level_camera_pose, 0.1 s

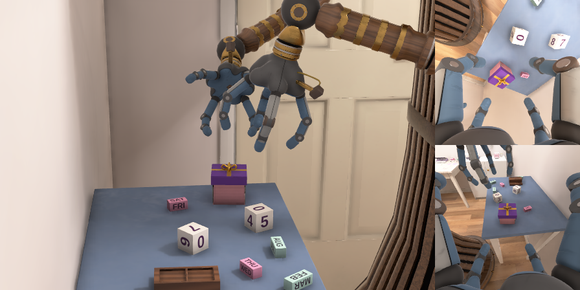R 32 490 1744, -2 40 -91, -70 65 30, 195, tips 0 -142 158, 140 0 161, 0 79 179, -79 0 179. L 93 463 1500, -28 96 6, -4 5 -100, 129, tips 0 74 179, 74 0 179, 0 -75 179, -74 0 179. Base. Camera 1472, 0 31 95, 100 0 0
R508623686498540409430565530195t500500500i500500500m500500500r500500500 L523616625472596506496505400129t500500500i500500500m500500500r500500500 B500500500

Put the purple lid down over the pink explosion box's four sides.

done
